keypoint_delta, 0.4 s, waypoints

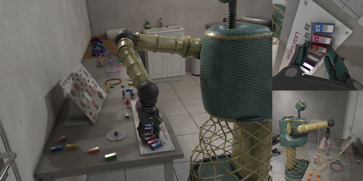R 2 613 952, -5 99 16, -94 1 -34, 56. Base. Camera 1449, -4 38 92, 100 9 0

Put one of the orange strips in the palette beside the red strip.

R497488500505500500494499501 B500500500
